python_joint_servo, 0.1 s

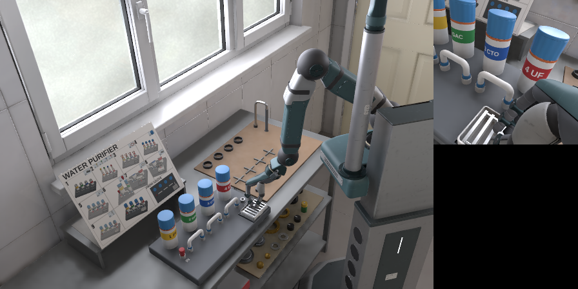R joints -80 45 130 -33 44, 107 461 67, -39 21 -90, 69 71 -13, 4, tips 15 34 125, 21 52 125, 4 54 124. Torso joints 695. Base. Camera -1022 770 1166, 81 -13 -57, -20 -98 -6
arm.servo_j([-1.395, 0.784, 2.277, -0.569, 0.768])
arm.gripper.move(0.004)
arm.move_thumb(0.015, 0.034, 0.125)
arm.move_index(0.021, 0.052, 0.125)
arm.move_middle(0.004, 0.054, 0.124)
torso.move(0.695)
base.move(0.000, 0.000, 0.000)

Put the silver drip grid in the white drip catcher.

arm.servo_j([-1.401, 0.783, 2.277, -0.568, 0.774])
arm.gripper.move(0.000)
arm.move_thumb(0.015, 0.040, 0.123)
arm.move_index(0.021, 0.050, 0.124)
arm.move_middle(0.004, 0.053, 0.125)
